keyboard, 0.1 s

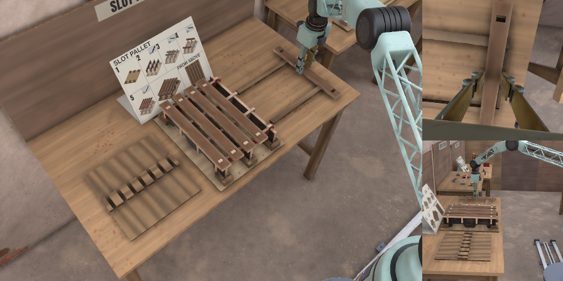R 444 1331 1337, 0 100 0, 78 0 62, 45. Base. Camera 2171, 0 83 56, 100 -1 0

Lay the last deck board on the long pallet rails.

> x40
